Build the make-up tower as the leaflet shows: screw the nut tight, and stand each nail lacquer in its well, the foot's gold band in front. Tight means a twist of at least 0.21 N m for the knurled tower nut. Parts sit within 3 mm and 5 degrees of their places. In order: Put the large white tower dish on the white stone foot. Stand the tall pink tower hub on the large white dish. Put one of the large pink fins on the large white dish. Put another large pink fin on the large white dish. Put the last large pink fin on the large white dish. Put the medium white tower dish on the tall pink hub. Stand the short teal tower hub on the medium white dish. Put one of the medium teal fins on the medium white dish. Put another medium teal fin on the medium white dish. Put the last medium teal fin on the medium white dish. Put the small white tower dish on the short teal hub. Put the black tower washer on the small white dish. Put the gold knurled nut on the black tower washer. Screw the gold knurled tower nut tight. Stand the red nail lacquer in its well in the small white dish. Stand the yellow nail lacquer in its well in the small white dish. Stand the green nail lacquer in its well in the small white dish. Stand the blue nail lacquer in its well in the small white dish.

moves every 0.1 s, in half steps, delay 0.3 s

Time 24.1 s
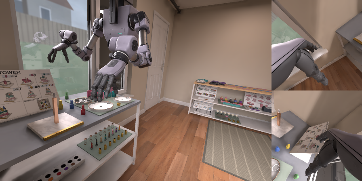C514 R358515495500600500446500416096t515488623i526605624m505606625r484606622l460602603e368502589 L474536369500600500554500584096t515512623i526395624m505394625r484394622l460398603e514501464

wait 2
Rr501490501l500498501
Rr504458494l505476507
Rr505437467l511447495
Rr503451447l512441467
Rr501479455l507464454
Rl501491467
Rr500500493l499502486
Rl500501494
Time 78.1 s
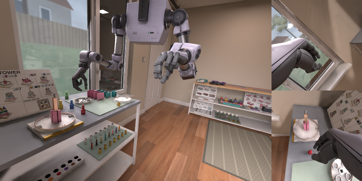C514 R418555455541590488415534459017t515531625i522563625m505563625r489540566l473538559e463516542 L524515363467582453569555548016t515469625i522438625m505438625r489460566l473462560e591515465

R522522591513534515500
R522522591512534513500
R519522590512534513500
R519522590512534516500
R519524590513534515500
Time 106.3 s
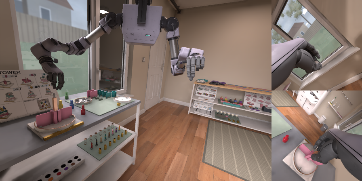C514 R392549430500600494593498463018t515530625i522564625m505563625r489540566l473538559e383486517 L566515396487582444545555570016t515469625i522438625m505438625r489460566l473462560e589515515

R509534607518490494500
R509534607517492493500
R508534606517492493500
R510534606518492494500
R512534608518492494500
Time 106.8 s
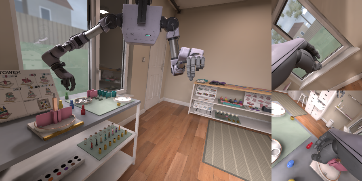C514 R395558459505599510595498470018t515530625i522564625m505563625r489540566l473538559e376474529 L566515396487582444545555570016t515469625i522438625m505438625r489460566l473462560e589515515

R512532608518492494500
R509532605518492494500
R509532600518492494500
R508526579514494495500
R507518557510496497500
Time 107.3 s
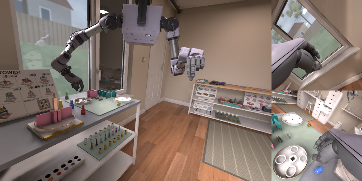C514 R398566487509596525597497476018t515530625i522564625m505563625r489540566l473538559e375468537 L566515396487582444545555570016t515469625i522438625m505438625r489460566l473462560e589515515

R504508532
R501502512
hold
hold
B500501499
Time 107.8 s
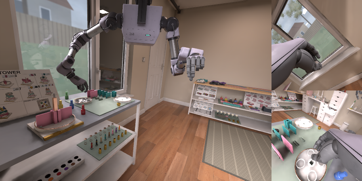C514 R399570500510594533598497479018t515530625i522564625m505563625r489540566l473538559e377469542 L566515396487582444545555570016t515469625i522438625m505438625r489460566l473462560e589515515

B499504489
B496510472
B494516454
B492521442
B492523437
B492522439
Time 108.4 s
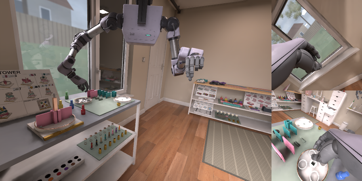C514 R401570506512594532597497474018t515530625i522564625m505563625r489540566l473538559e382469552 L562515393485582445549555568016t515469625i522438625m505438625r489460566l473462560e591515510

B494517451
B496510469
hold
hold
hold
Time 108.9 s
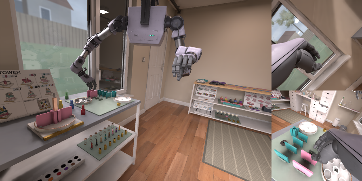C514 R410570531518594529589496455018t515530625i522564625m505563625r489540566l473538559e399469577 L546515388474582449561555557016t515469625i522438625m505438625r489460566l473462560e597515497

hold
hold
R497514500
R496528498
R499536498
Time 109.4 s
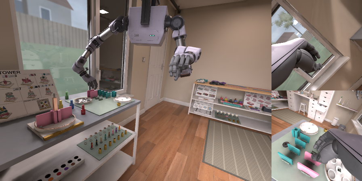C514 R410570532518594529589497455018t515530625i522564625m505563625r489540566l473538559e399469578 L545515388474582449562555556016t515469625i522438625m505438625r489460566l473462560e597515497

R500534500500498500500
R498530501
R500528500
R500516500
R500506500
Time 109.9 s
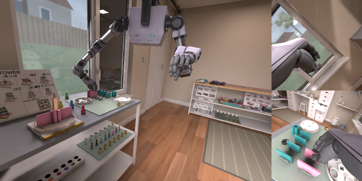C514 R410577531519594529589496455018t515530625i522564625m505563625r489540566l473538559e407481577 L545515388474582449562555556016t515469625i522438625m505438625r489460566l473462560e597515497

hold
Rt500504500i500496500m500497500
Rt500506500i499495500m500496500
Rt500506500i499494500m500495500
Rt500506500i499494500m500495500
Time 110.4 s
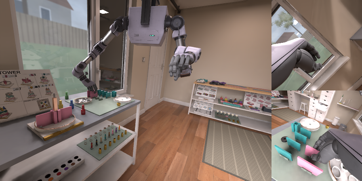C514 R410580531518594529589496455018t515530625i522563625m505563625r489540566l473538559e408483577 L545515388473582449562555556016t515469625i522438625m505438625r489460566l473462560e597515497

Rt500505500i499494500m500495500
Rt500506500i499494500m500495500
Rt500501499i500498499m500495500
Rt500508497i500494498m500498499r500500499
R500492500t502520492i499489495m500494496r500500497l500500498
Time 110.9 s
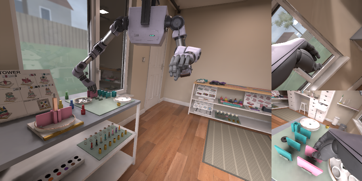C514 R410580531518594529589496455002t515538625i521555626m505555625r489540566l473538559e408483577 L545515388473582449562555556016t515469625i522438625m505438625r489460566l473462560e597515497

R500474500t504531486i499485493m500490493
R498460501t504532484i499483492m500488492r500500497l500500497
R498458501t504531485m500488493r500500497
R500468500i499482492r500500497l500500498
Rt505530485r500500497l500500498
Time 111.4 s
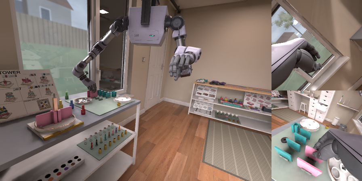C514 R410577531518594529589497455000t515541624i521554626m505553624r489540564l473538558e404477578 L545515388473582449562555556016t515469625i522438625m505438625r489460566l473462560e597515497

R500496500r500501497l500500498
hold
Rr500501498l500501498
R499488498500502500500
R498466494500504500500r500501498l500501498
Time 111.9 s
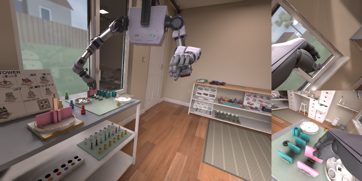C514 R410572531518594529589496455000t515541624i521554626m505553624r488541559l473538554e400471578 L545515388474582449562555556016t515469625i522438625m505438625r489460566l473462560e597515497

R492458471500512500500
R485470439499524498500
R484486413499534498500r500501499l500501499
R482492404499538498500
R480492401499540498500
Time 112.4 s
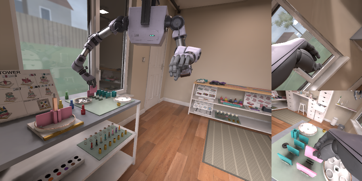C514 R409565528520594528586497450000t515541624i521554626m505553624r488542556l473539552e394463574 L544515388473582449562555556016t515469625i522438625m505438625r489460566l473462560e597515497

R478494405499540498500
R478494402500540500500
R481494405498540501500
R481494403498540501500
R479494404497540500500
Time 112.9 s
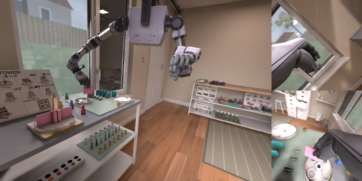C514 R404563503530594519565495424000t515541624i521554626m505553624r488543555l472540551e398474570 L545515388474582449562555556016t515469625i522438625m505438625r489460566l473462560e597515497

R481494403497538500500
R481494405498538501500
R481494403500540500500
R481494403500540500500
R482494404498540501500
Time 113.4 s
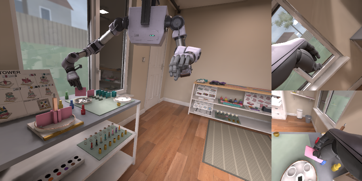C514 R399561478535593507535494407000t515541624i521554626m505553624r488543555l472540551e403487562 L545515388474582449562555556016t515469625i522438625m505438625r489460566l473462560e597515497

R481494405498540501500
R482494407498540501500
R481494405498540501500
R481494403498540501500
R482494404500540500500
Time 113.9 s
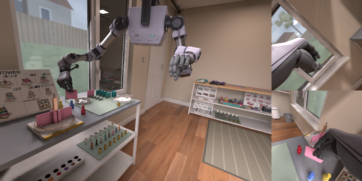C514 R394560453536593495501494400000t515541624i521554626m505553624r488543555l472540551e412500548 L545515388474582449562555556016t515469625i522438625m505438625r489460566l473462560e597515497

R482492404501540502500
R482494404500540503500
R485494415500534503500t506530485
R489496431500528503500
R493498456500518503500
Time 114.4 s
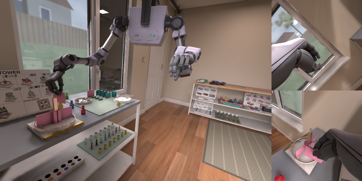C514 R389558428533593483467494406000t515541624i521554626m505553624r488543555l472540551e423508527 L545515388474582449562555556016t515469625i522438625m505438625r489460566l473462560e597515497

hold
R497502500501502502500
hold
hold
R498508501
